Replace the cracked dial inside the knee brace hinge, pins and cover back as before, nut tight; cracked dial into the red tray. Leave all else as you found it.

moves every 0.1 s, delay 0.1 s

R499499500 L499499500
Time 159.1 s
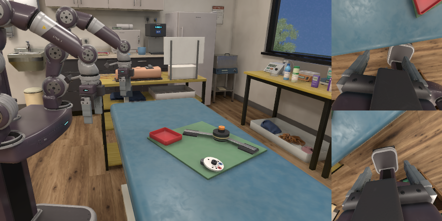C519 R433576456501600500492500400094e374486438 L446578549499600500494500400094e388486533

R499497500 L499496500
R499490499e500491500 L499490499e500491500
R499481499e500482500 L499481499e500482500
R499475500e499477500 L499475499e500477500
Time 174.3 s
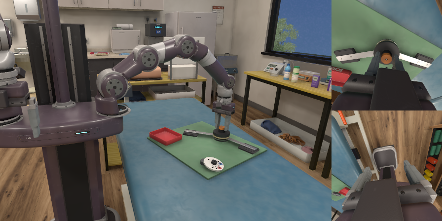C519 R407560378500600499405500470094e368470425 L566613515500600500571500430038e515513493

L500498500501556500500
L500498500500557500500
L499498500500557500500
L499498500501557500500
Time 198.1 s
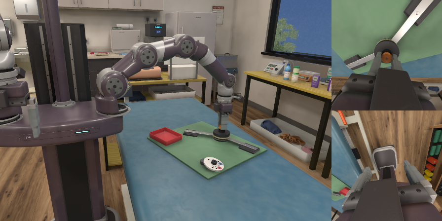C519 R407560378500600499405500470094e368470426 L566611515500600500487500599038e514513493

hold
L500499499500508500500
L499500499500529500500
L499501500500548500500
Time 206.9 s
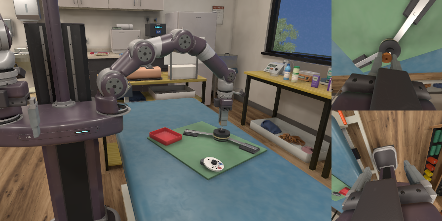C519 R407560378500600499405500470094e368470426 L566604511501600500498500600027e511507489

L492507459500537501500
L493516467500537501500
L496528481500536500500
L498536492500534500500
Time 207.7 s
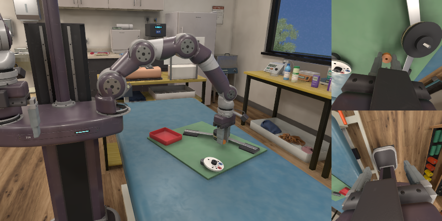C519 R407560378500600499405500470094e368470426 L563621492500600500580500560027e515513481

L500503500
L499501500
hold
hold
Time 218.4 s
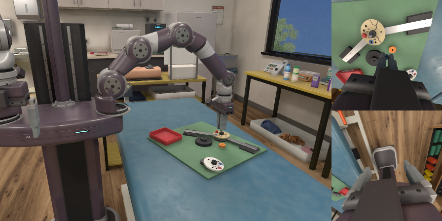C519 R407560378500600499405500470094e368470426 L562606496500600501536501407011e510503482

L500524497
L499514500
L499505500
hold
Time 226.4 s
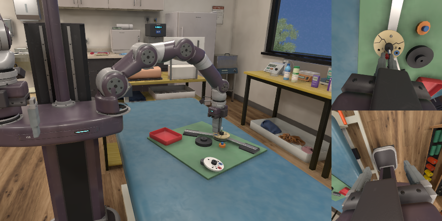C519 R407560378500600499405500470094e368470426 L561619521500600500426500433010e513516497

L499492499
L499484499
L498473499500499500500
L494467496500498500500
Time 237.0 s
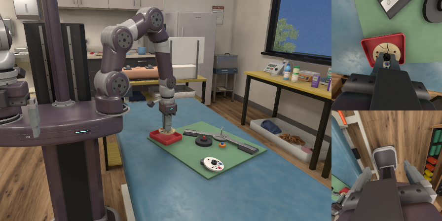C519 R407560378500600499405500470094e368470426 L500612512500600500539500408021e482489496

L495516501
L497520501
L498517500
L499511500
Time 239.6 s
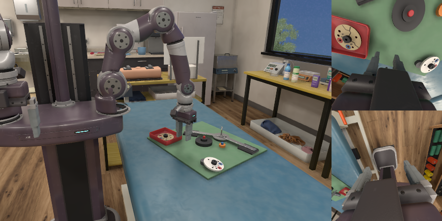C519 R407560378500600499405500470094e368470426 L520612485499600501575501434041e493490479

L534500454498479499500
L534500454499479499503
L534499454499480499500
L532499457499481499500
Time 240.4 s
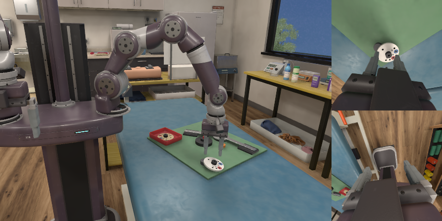C519 R407560378500600499405500470094e368470426 L545612453500600501598500479044e505497459

hold
hold
L499500500500500499500
hold
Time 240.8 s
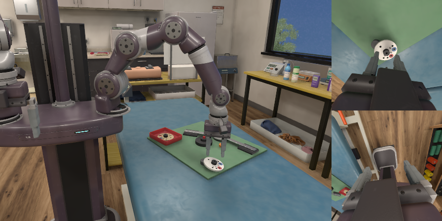C519 R407560378500600499405500470094e368470426 L546612452500600500598500481044e506498457

L499499500
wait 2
L499499501
hold
L500499501
hold
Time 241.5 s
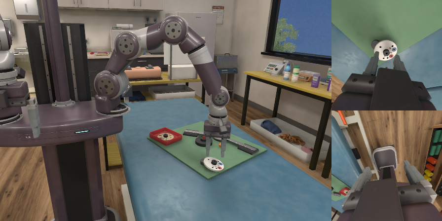C519 R407560378500600499405500470094e368470426 L546612452500600500598500481044e505498457

hold
hold
L499499500501500502500
L499500500502500503500
L500502499503500506500
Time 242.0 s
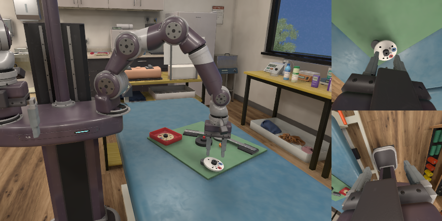C519 R407560378500600499405500470094e368470426 L547612452498600501598502481044e506498457

L500503499504500508500
L500504499504500509500
L499505499504500508500
L499509499504500507500
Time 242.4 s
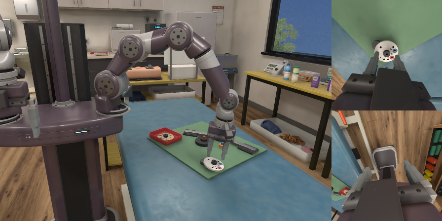C519 R407560378500600499405500470094e368470426 L547614452487599506597514482044e510503455

L497513500504500506500
L497514501502500504500
L497511501
L498506501
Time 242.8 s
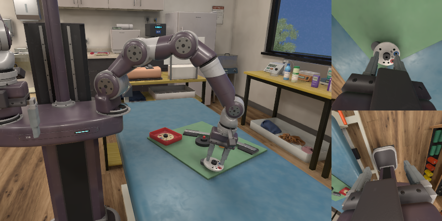C519 R407560378500600499405500470094e368470426 L546620452479597510596522482044e514509453

hold
hold
L499498500500500500471
hold
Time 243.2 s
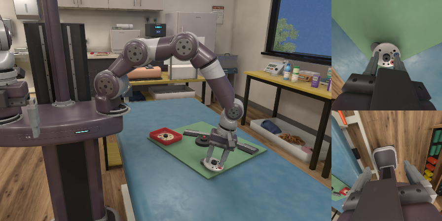C519 R407560378500600499405500470094e368470426 L546621452479597510596522482044e514510453

L499499500
hold
hold
L499499501500500499492
hold
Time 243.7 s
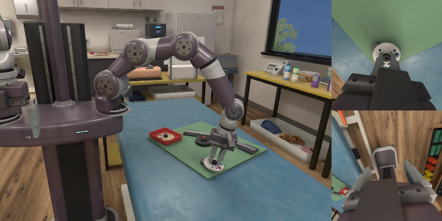C519 R407560378500600499405500470094e368470426 L546621452479597510596522482021e514510453

L499499501500500500500
hold
hold
L499492500
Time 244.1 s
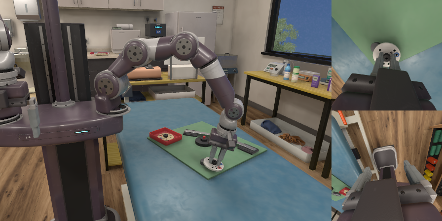C519 R407560378500600499405500470094e368470426 L546621452479597510596522483021e514510453

L499484501500501500500
L501471506498508500500
L503464512496516501500
L505471520494527501500
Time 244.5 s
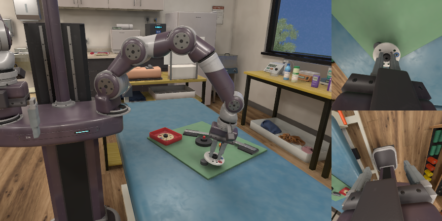C519 R407560378500600500405500470094e368470426 L547613453481598510594521475021e512506454

L507485527493536501500
L509494529492540501500
L510496529492541501500
L509496529493542501500
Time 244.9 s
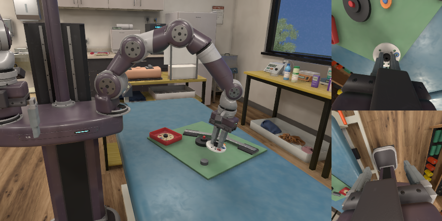C519 R407560378500600499405500470094e368470426 L550607464484598508569517430021e510501461

L509496530494542500500
L509496529494542500500
L509497529494542500500
L509497529494542500500
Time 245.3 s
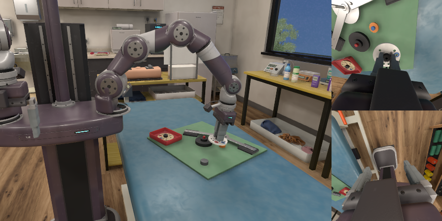C519 R407560378500600499405500470094e368470426 L554606476487599506516508402021e510501468

L509496530495542499500
L509496530495542499500
L509496529496542499500
L509497529496542499500
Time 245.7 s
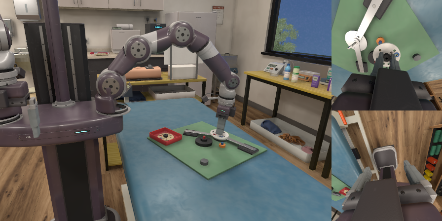C519 R407560378500600499405500470094e368470426 L558605489491600504457500410021e511501476

L509496529496542498500
L509496529497542498500
L509496529498542498500
L509496529498542498500
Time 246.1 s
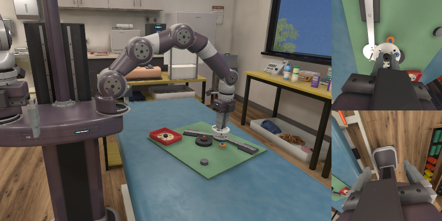C519 R407560378500600499405500470094e368470426 L562604501495600502413497450021e511504483

L509497528498542497500
L508497526498539497500
L507499523499534497500
L504504514500521498500
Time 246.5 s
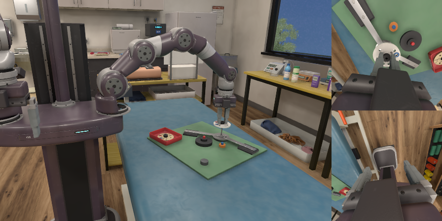C519 R407560378500600499405500470094e368470426 L565603512499600500400499506021e512507490

L501507506500509499500
L500505501
hold
L499499499
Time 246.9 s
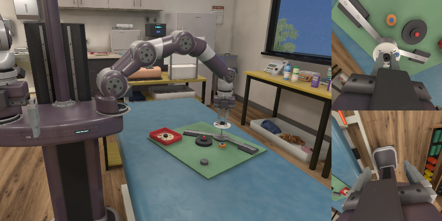C519 R407560378500600499405500470094e368470426 L566606515500600500402500519021e512510492

hold
hold
L499501500
L499503500
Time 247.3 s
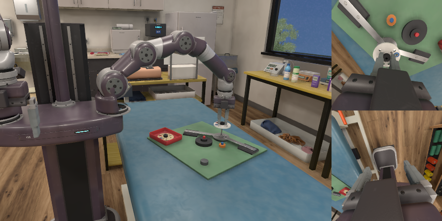C519 R407560378500600499405500470094e368470426 L566606515500600500402500519021e512510492

L499504500
L499505500
L499505500
L500505500
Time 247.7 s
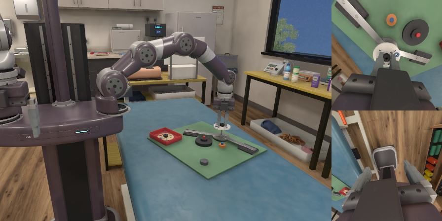C519 R407560378500600499405500470094e368470426 L566608515500600500402500519021e513511493

L500504500501499500500
L499504500
L499504499
L499505499
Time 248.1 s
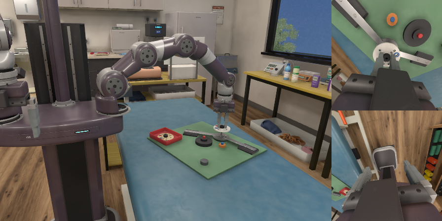C519 R407560378500600499405500470094e368470426 L566611515500600500402500518021e514512493

L499505500
L499505500
L500504500
L500504500
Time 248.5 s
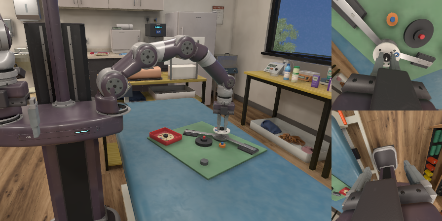C519 R407560378500600499405500470094e368470426 L566613515500600500402500518021e514514493

L499504500
L499505500
L499505500
L499505500
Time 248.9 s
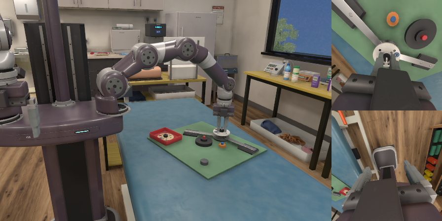C519 R407560378500600499405500470094e368470426 L566616515500600500402500518021e515516493

L499504499
L499504499
L500504500
L500504500
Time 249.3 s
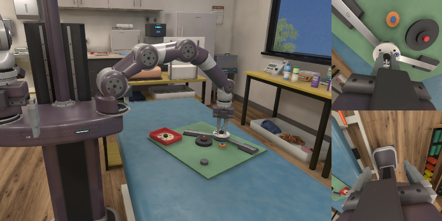C519 R407560378500600499405500470094e368470426 L566618515500600500402500518021e515517493

L500502500
hold
hold
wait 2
L499499500500500500513
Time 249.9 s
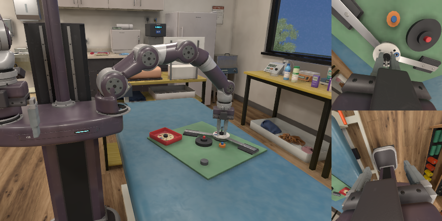C519 R407560378500600499405500470094e368470426 L566619515500600500402500518021e516518493

hold
hold
hold
L499496500
L499489500
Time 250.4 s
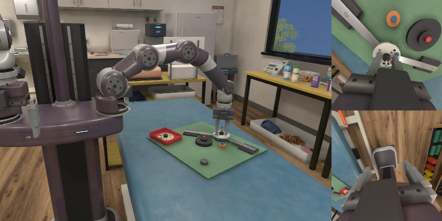C519 R407560378500600499405500470094e368470426 L566619515500600500402500518034e516518493

L497478498500499500500
L492466495500496500500
L479468489500491500494
L463482481499483500500
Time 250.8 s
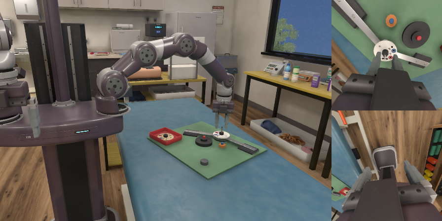C519 R407560378500600499405500470094e368470426 L564609514500600501401500514033e513512492

L453496476499477500496
L453502476499476501500
L463505481500480501500
L477509488500485501500
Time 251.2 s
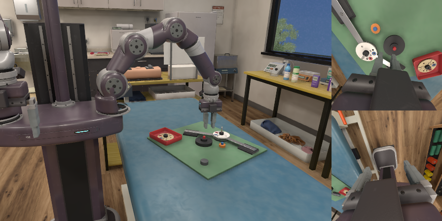C519 R407560378500600499405500470094e368470426 L547607505501600500401501484024e504498488

L489510494499491501500
hold
L498501500500499500500
hold
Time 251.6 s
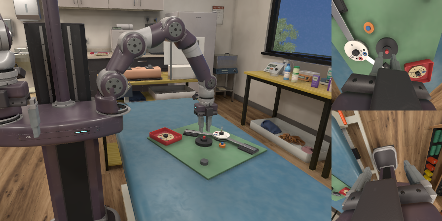C519 R407560378500600499405500470094e368470426 L543610502500600500404500473024e503497486

hold
L499503499
L500508499
L500514500
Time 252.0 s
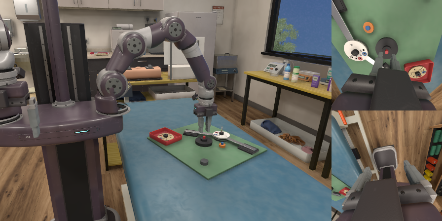C519 R407560378500600499405500470094e368470426 L543611502500600500404500473024e503498486

L500516500
L499514500
L499509499
L499504499
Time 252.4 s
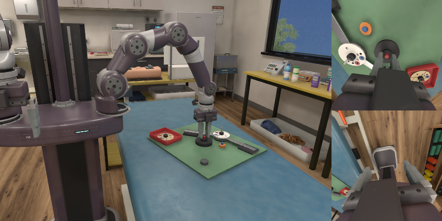C519 R407560378500600499405500470094e368470426 L543617502500600500404500473024e505502487

hold
hold
L499499500500500500484
hold
hold
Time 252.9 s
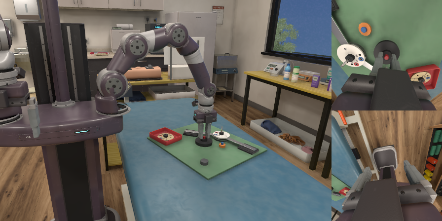C519 R407560378500600499405500470094e368470426 L543618502500600500404500473021e506503488

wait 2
L500499500500500500497
L500499500500500500497
L499499500500500500504
hold
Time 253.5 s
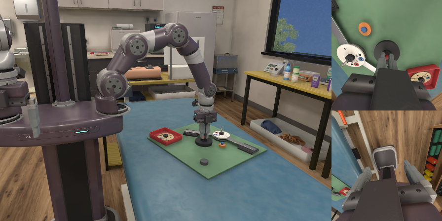C519 R407560378500600499405500470094e368470426 L543618502500600500404500473011e506503488

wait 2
L499494500
L499487500
L499478500
L501472501500499500500
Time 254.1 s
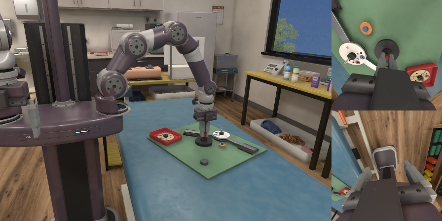C519 R407560378500600499405500470094e368470426 L543615502500600500404500473011e505501487

L508471509500493500500
L516475517500487500500
L526485526499481500500
L532495532500477500500
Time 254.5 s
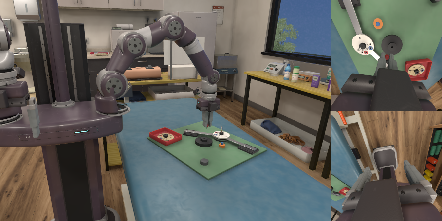C519 R407560378500600499405500470094e368470426 L548604507500600500408500461011e502496487

L532504533500477500500
L529510530500479499500
L518516518501487499500
L506520507501495499500
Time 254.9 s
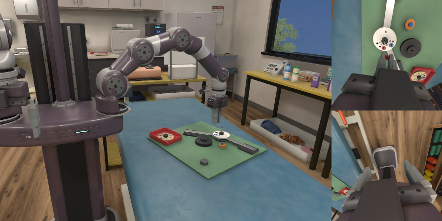C519 R407560378500600499405500470094e368470426 L560607520499600499425499434011e509507495

L500516500
L499510499
hold
hold
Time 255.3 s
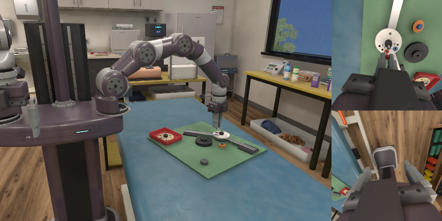C519 R407560378500600499405500470094e368470426 L561613521500600500426500433011e511512496

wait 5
L500499499
hold
hold
L499499500
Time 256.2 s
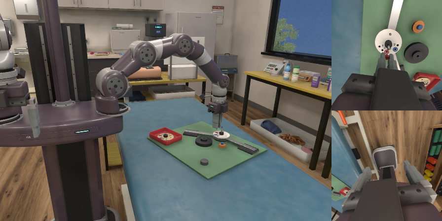C519 R407560378500600499405500470094e368470426 L561613521500600500426500433011e512512496

L499500500
L499503499
L499504499
L500505500
L500505500
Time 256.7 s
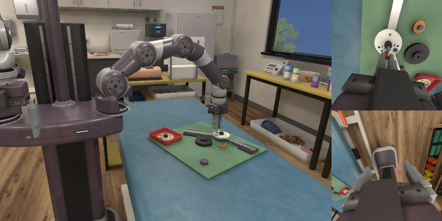C519 R407560378500600499405500470094e368470426 L561615521500600500426500433011e512513496

L499505500
L499504499
L499505500
L499505500
